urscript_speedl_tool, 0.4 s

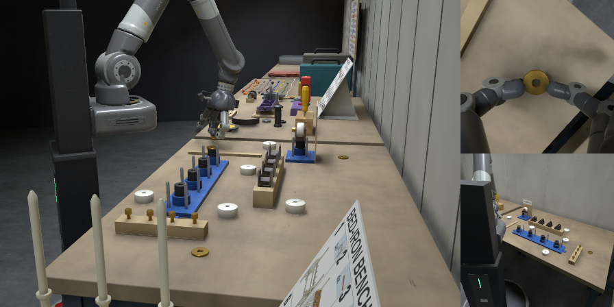R -60 408 1750, -22 97 -10, -38 1 93, 27, tips 0 -28 158, 30 109 168, 0 22 160, -30 112 167. Base. Camera 443, 0 26 97, 100 1 0

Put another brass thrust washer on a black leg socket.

speedl(in_tool([0.001, -0.256, -0.074, -0.18, -0.14, 1.01]), a=5)
rq_move(235)
set_thumb([0.000, 0.000, 0.000])
set_index([0.000, -0.010, 0.006])
set_middle([0.000, 0.000, 0.000])
set_ring([0.000, -0.019, 0.011])
set_base([0.000, 0.000, 0.000])
